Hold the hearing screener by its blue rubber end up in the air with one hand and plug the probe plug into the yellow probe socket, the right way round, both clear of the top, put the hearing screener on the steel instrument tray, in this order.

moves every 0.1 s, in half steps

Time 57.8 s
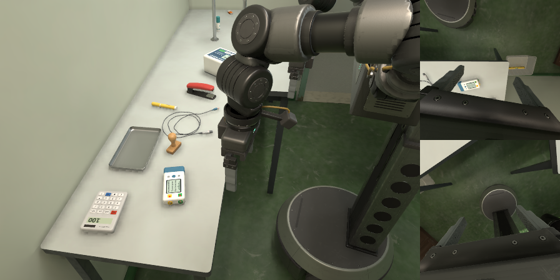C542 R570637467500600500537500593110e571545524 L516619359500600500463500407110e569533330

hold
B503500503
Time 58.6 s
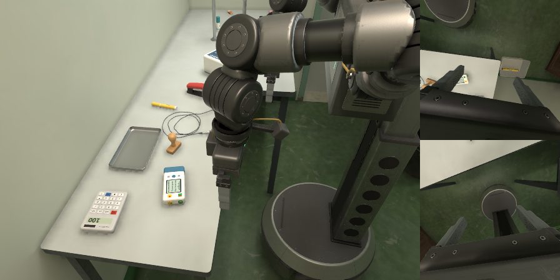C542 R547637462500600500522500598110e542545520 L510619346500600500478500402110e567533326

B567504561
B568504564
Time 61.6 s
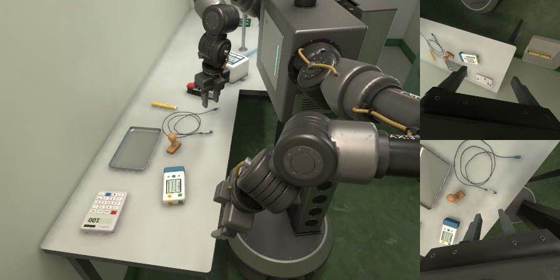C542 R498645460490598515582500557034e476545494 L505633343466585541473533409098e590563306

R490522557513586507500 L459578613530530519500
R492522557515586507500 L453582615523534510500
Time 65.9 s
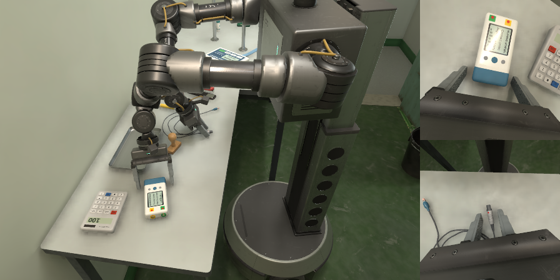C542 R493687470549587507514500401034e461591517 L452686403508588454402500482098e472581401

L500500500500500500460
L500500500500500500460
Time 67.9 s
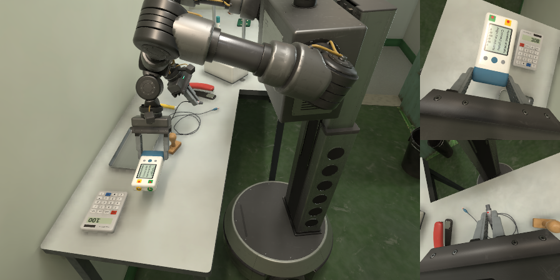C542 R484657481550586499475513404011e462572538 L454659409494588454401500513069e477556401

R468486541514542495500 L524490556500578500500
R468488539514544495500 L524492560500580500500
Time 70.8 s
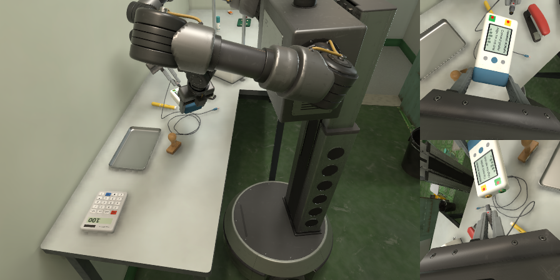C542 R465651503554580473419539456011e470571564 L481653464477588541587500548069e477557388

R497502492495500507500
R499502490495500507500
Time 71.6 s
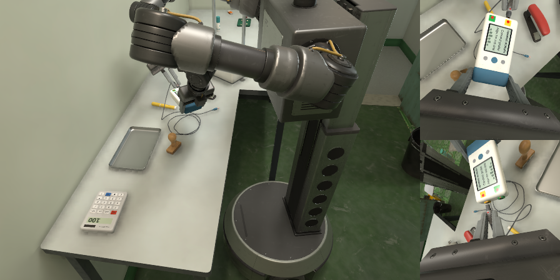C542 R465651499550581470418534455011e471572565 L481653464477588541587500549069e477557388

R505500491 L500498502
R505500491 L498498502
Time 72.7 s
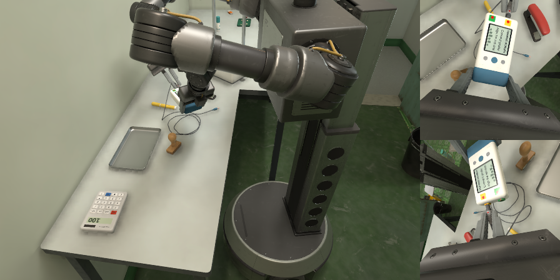C542 R466651498550581470418534454011e470573565 L481653464477588541588500548069e477557387

R500500504500500500500 L500498502
R500500502 L500498500502500500500
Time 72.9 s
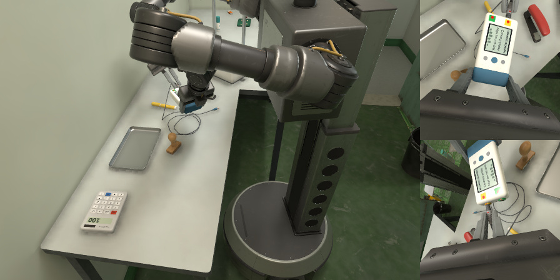C542 R466651499550581470418534454011e471573565 L481653464477588541587500549069e477557388

R502500498 L500498500
R503500494
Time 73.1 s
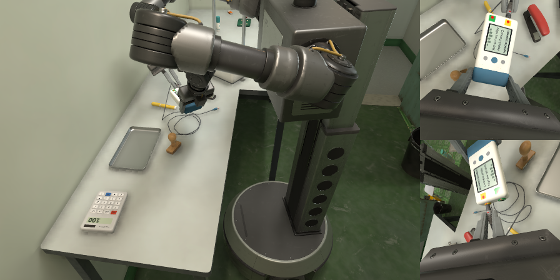C542 R466651498550581470418534454011e471573565 L481653464478588541587500548069e477557387

R505500493 L498498502
R505498493
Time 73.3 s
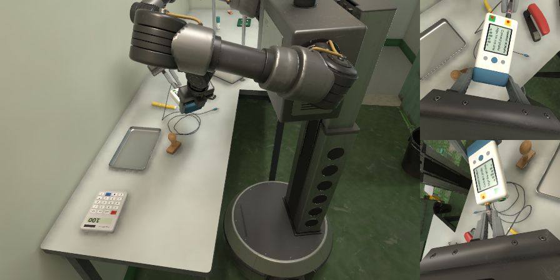C542 R466651498550581470418534455011e470573565 L481653464478588541588499548069e477557387

R505498491 L497498506502498502500
hold
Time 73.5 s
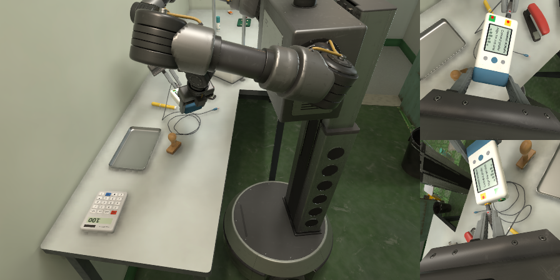C542 R466651498550582471418534455011e470573565 L481653464478588541588500548069e477557387

L497498506
R503498492496500498500
hold
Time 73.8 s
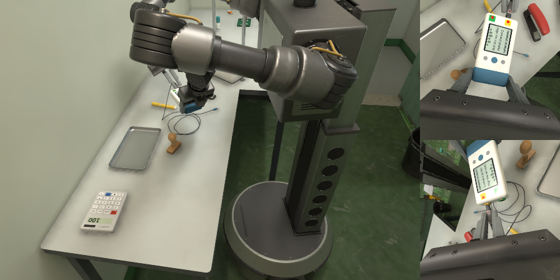C542 R466651498550582471418534455011e470573565 L481653464478588541588500548069e477557387

hold
R502500496 L497498506
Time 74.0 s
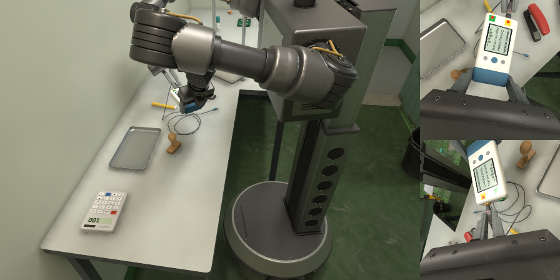C542 R466651498550581471418534454011e470573565 L481653464478588541588500548069e477557387

R500500498 L498498504
R498500500 L498498502502500502500
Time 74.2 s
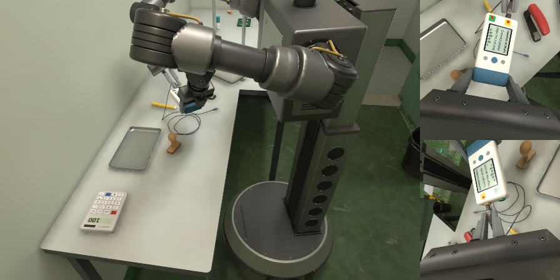C542 R466651498550581470418534454011e470573565 L481653464477588541587500549069e477557387

R498500504
R498500504500500500500
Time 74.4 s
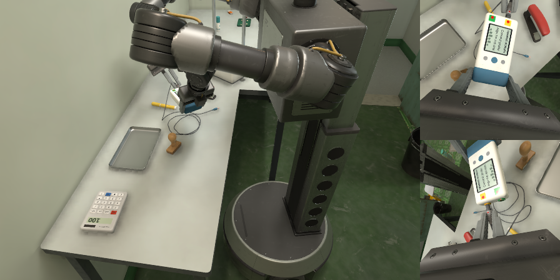C542 R466651498551581470418534454011e470573565 L481653464477588541587500548069e477557387

hold
R500498500 L502498500500500500500
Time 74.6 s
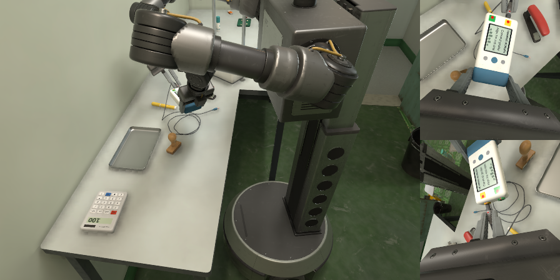C542 R465651499551581470418534454011e471573565 L481653464477588542587500548069e477557387

hold
hold
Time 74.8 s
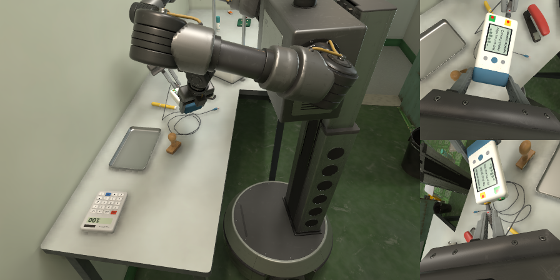C542 R465651499551581470418534454011e471573565 L481653464477588541587500548069e477557388

hold
R502500498
R504500496 L500498500
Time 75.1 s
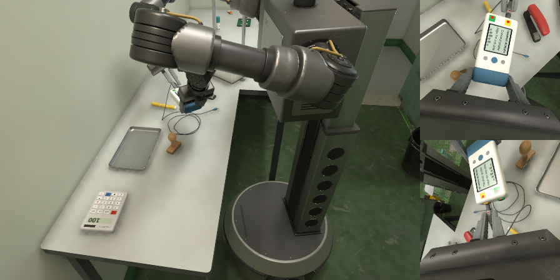C542 R466651499551581470418534454011e471573565 L481653464477588541587500548069e477557388

R503500494
R503498492 L498498502
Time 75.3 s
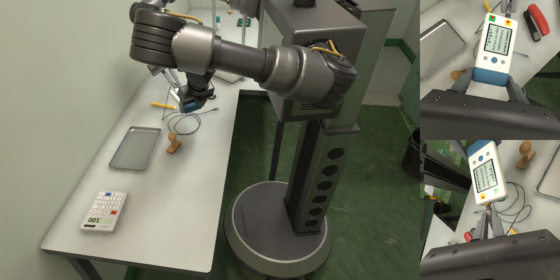C542 R466651498551581470418534454011e470573565 L481653464478588541588500548069e477557388

R503498492
R505498491 L498498504502498502500
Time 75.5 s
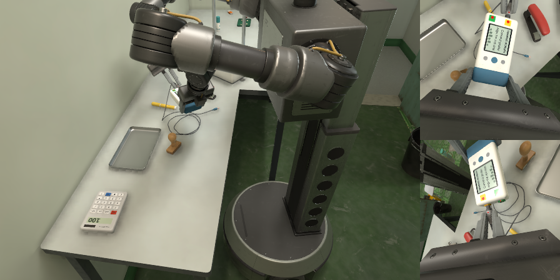C542 R466651498550581470418534454011e470573565 L481653464478588541588500548069e477557387

hold
L498498504
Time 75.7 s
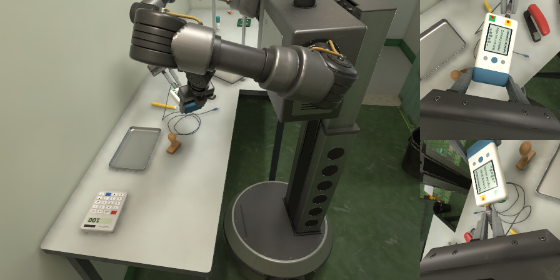C542 R466651498550581471418534454011e470573564 L481653464477588541587500549069e477557388

hold
hold
R503500494
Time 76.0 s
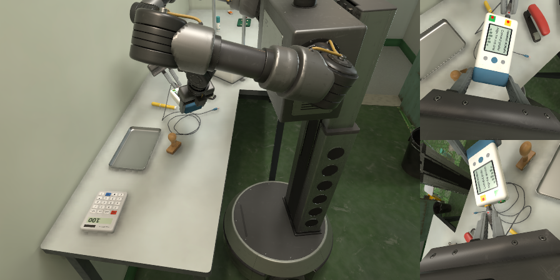C542 R466651497550581471418534454011e470573564 L481653464477588541587500549069e477557388

R505500491498500498500 L496498504
R507500489e500496500 L497498506
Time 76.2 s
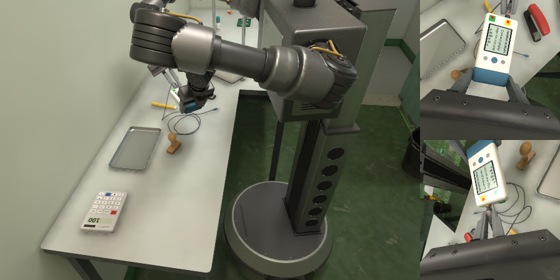C542 R466651497550581470418534455010e470573564 L481653464477588541588500548069e477557388

R507498489496500498500 L495498509
R507498487 L495496509504498502500
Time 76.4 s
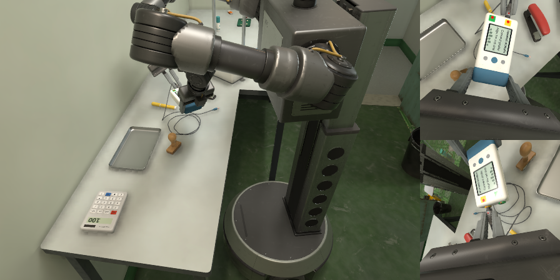C542 R466651497550581470418534455010e470572564 L481653464477588541588500548069e477557388

R509498485 L495496511
R509498485 L493498511
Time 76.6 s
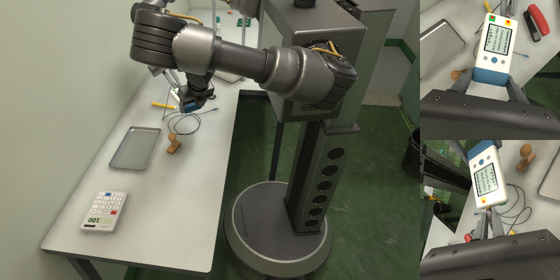C542 R467651496550581470418534454010e470572564 L481653465478588541587500549069e477557387

R509500487 L493498511
hold
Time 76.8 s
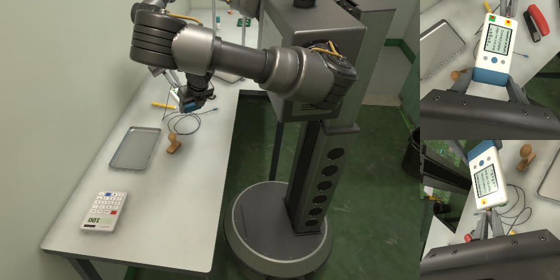C542 R467651496550581470418534454010e470572564 L481653465478588541588500548069e477558387

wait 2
R505498491 L495498509
R503498494 L497498506
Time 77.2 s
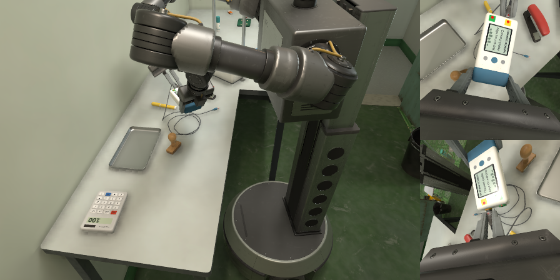C542 R467651496550581470418534454010e470572564 L481653465478588541588500548069e477557387

R502500498498500498500 L498498502502498502500
R502500500 L500498500
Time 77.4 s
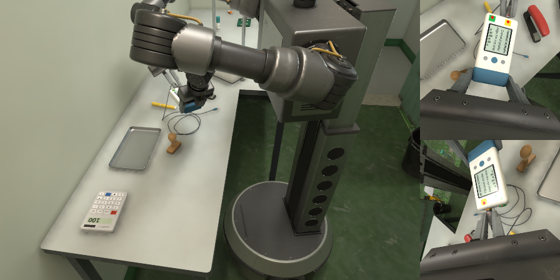C542 R467651496551581470418534454011e470572564 L481653465477588541587500549069e477557387

R500500504500500500500 L502498498500500500500
R499500506 L504498496
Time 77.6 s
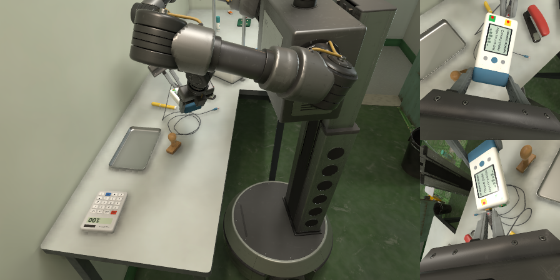C542 R467651496551581470418534454011e470572564 L481653465477588541587500549069e477557387

hold
hold
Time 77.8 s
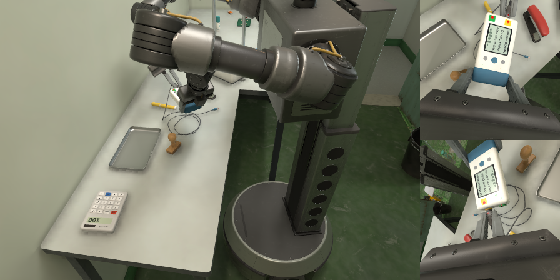C542 R467651496551581469418534454011e470573564 L481653465477588541587500549069e477557387

hold
R500500500502500500530 L502498496
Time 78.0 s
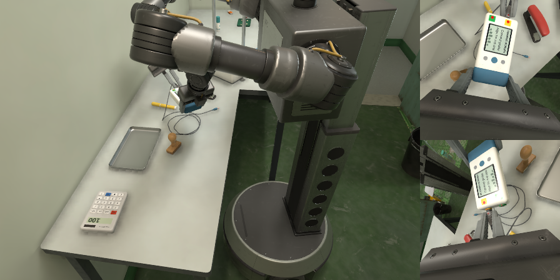C542 R467651496551581469418534454010e470573564 L481653465477588541587500549069e477557387

R502500498
L502498498
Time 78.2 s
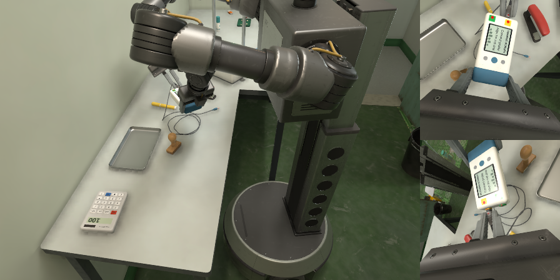C542 R467651496551581470418534454019e470573564 L481653464477588541587500549069e477557387

hold
R496492504
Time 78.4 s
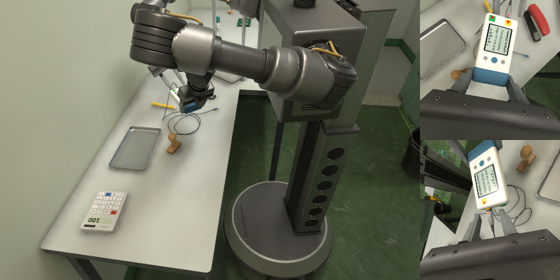C542 R467651496551581470418534454041e470573564 L481653464478588541587500549069e477557387

R487482511
R473464527502500502500 L500498500
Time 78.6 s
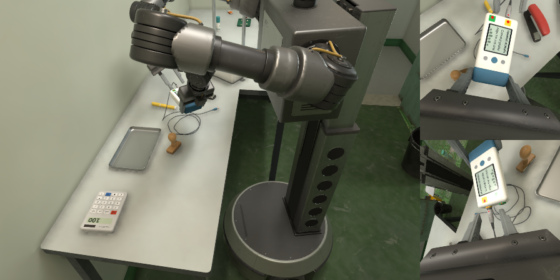C542 R466649497551581470418535454041e470572564 L481653464478588541587500549069e477557387

R462452540503502506500
R465452550507504511500
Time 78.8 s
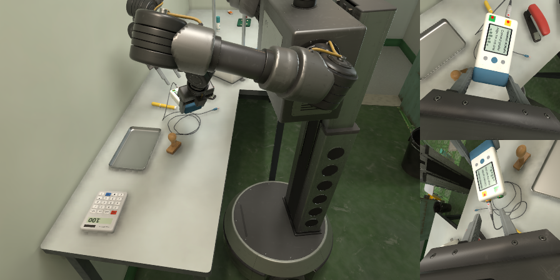C542 R462644501549582470417533455041e471568564 L481653464478588541587500549069e477557387

R475466555512506515500 L500498500
R484478562516506522500 L491498495502504502500
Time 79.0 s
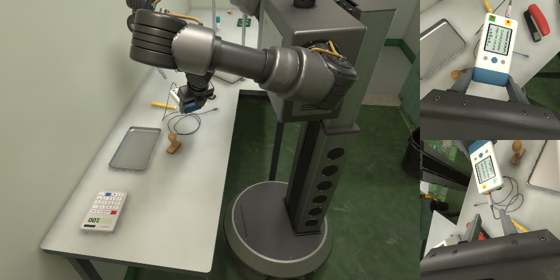C542 R460642506544586473414531458041e473564567 L481653464478588541587500549069e477557387

R488484565521508526500 L479500488502508502500
R491486567521508530500 L457502474502514502500
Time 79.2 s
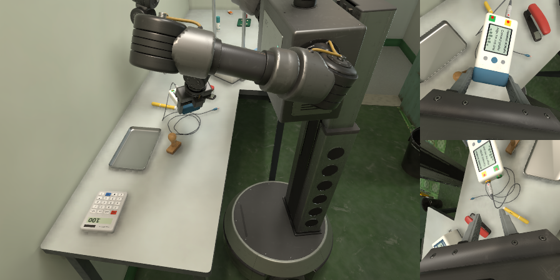C542 R459640513535591478411525462041e477561571 L478653463479588542589500546069e477558384

R492486565521506530500e540456536 L436504460500520500500e506520423
R492486561519504528500e539450530 L412504447500528500500e511522410
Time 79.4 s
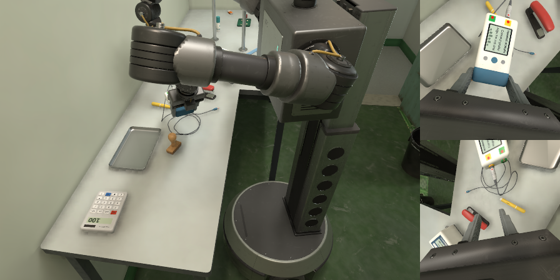C542 R458639519526595483408519465041e480558575 L472654459482589543592500539069e477561378

R493486553516504522500e532456521 L397504438502534502500e515524414
R496492537512504515500 L387506431502536502500
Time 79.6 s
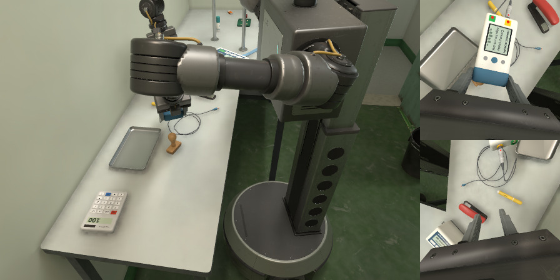C542 R457638524519597487406514468041e484553577 L462654453487588545596499528069e478563370

R498496520507502509500 L382506429502538502500
R499498508 L382506429502538502500
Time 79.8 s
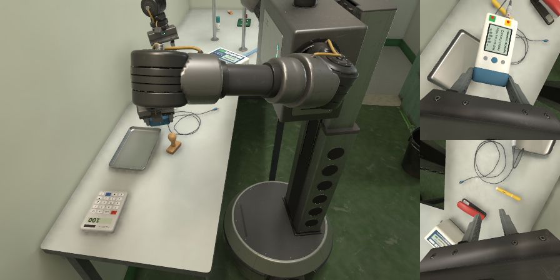C542 R457637525516598489406512468041e485552578 L454655448492588546598499519069e480565364

L387508433502536504500
R500500502 L391512433500534504500
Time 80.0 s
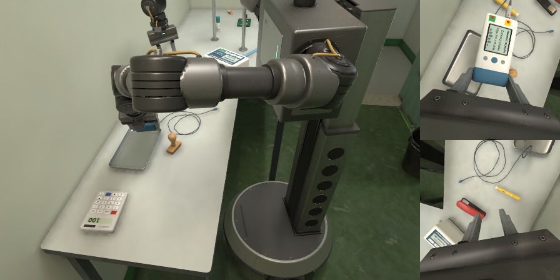C542 R457637526516598489406512468041e485552578 L440656440499588548600500503069e480567363

L399520438500532502500
L417542450500526502500
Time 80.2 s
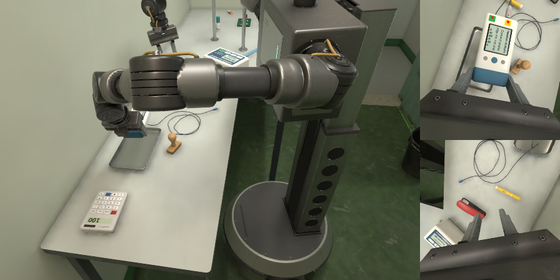C542 R457637526516598489406512468041e485552578 L431658434504588547600500493069e478569366

L438562462500520502500
L462572478500512502500
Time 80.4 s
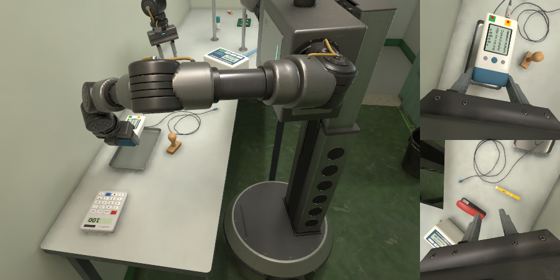C542 R457638526516598489406512468041e485552578 L426665431506588547599500486069e476573370

L481566488
L496550496
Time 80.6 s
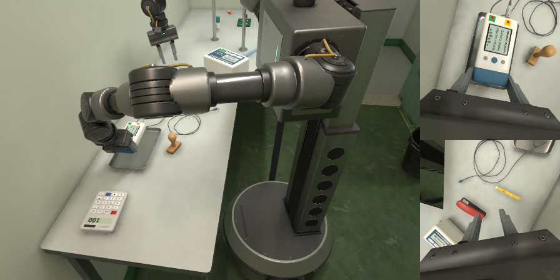C542 R457638526516598489406512468041e485552578 L424671430507588547599500485069e475578373

L500530500
L502512500
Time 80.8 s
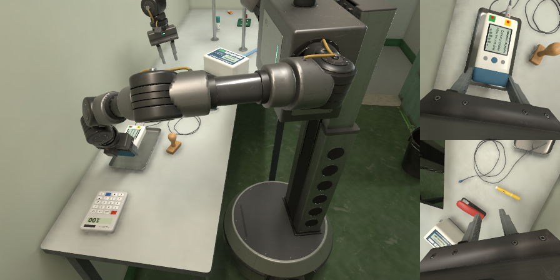C542 R457638526516598489406512468041e485552578 L424673430506588547599501486069e474581373

L502504500502502500500
hold
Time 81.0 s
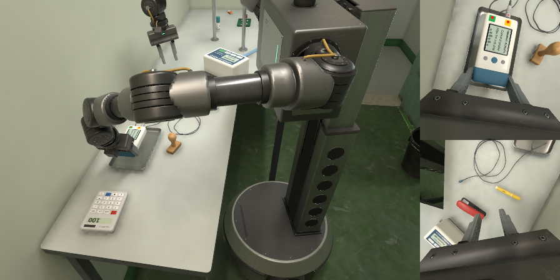C542 R457638526516598489406512468041e485552578 L424674430507588547599501485069e474581373

L500498500
hold
hold
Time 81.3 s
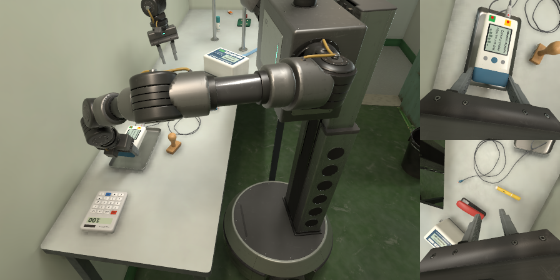C542 R457638526516598489406512468041e485552578 L424674430507588547599501485069e474582374

hold
L500502502500500498500
L500508502
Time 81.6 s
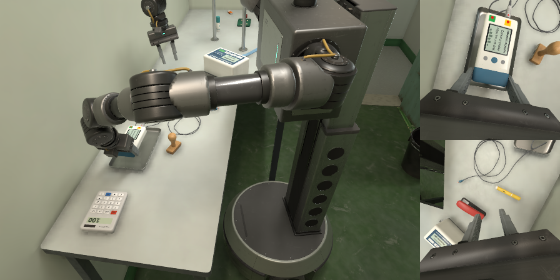C542 R457638526516598489406512468041e485552578 L424674430507588547599500485069e474582374

L502524504
L502538504
